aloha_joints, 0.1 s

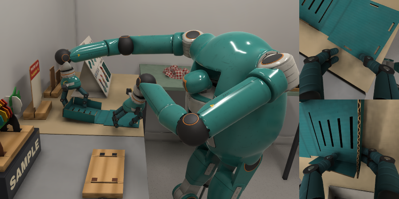R joints 77 56 -68 51 -85 92 -144, 539 -379 24, -20 8 -98, 88 -41 -22, 53, tips 0 -36 145, 12 35 147, -12 34 146. L joints 71 19 -65 103 -127 75 -87, 382 -149 25, 18 -44 -88, -98 -7 -17, 50, tips 0 33 145, 12 -34 147, -12 -34 146. Torso joints 478. Base. Camera 714 786 528, -40 -84 -37, -91 40 7
[1.236, 0.323, -1.129, 1.792, -2.217, 1.302, -1.514, 0.39, 0.000, 0.033, 0.145, 0.012, -0.034, 0.147, -0.012, -0.034, 0.146, 1.336, 0.975, -1.182, 0.897, -1.478, 1.610, -2.520, 0.42, 0.000, -0.036, 0.145, 0.012, 0.035, 0.147, -0.012, 0.034, 0.146, 0.478, 0.000, 0.000, 0.000]

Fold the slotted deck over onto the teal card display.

[1.230, 0.315, -1.153, 1.783, -2.259, 1.298, -1.504, 0.46, 0.000, 0.042, 0.148, 0.012, -0.034, 0.147, -0.012, -0.034, 0.146, 1.340, 1.009, -1.173, 0.959, -1.468, 1.621, -2.486, 0.42, 0.000, -0.036, 0.145, 0.012, 0.035, 0.147, -0.012, 0.034, 0.147, 0.477, 0.000, 0.000, 0.000]
